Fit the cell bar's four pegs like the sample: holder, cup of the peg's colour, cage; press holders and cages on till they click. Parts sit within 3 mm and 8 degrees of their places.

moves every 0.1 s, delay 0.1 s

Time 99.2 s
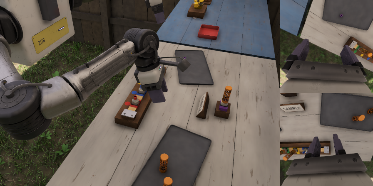C539 R513614382532594492476500403038e433584339 L522605521531595500497500400094e481583595

R504520448500509500500
R504521448500508500500e485505491
R504523450500508500500e488504493
R504523456500507500500
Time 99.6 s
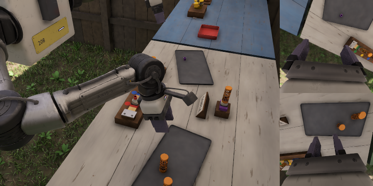C539 R515623360531594489464501407038e426587334 L522605521531595500497501400094e481583595

R503523464500506500500
R502520477500504500500
R501515487
R501508495
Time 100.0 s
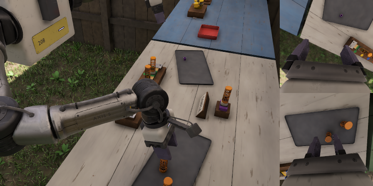C539 R516631346529595487457501410038e423590333 L523605521531595500497501400094e481583595

hold
hold
hold
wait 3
R500510500
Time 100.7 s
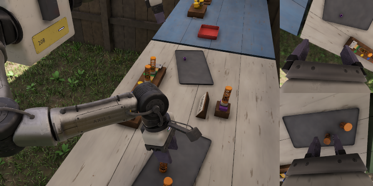C539 R516633346530595487457501410038e423591333 L523605521531595500497501400094e481583595

R500519501
R499520501
R500514501500500500493
R500511500
